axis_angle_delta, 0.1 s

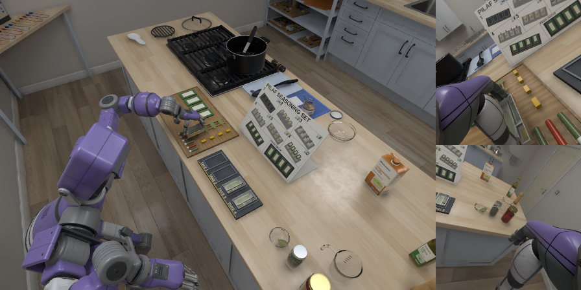R 414 -270 1171, 0 0 -100, 100 0 0, 96, tips 15 -12 123, 21 106 124, 4 106 125, -13 107 122. L 410 492 977, 3 -1 -100, -86 -50 -2, 92, tips 16 7 124, 21 -99 125, 4 -100 125, -12 -99 122. Base. Camera 539 -464 1953, 0 66 -75, 100 0 0

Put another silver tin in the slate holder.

right position: 0.0 0.0 0.0
left position: 3.0 -4.5 0.0; rotation: -0.57 -0.60 -0.57 0.8; gripper: 7.7; thumb: 0.0 -1.9 0.2; index: 0.0 1.1 0.2; middle: 0.0 0.4 0.1; ring: 0.0 0.3 0.0
base: 0.0 0.0 0.0
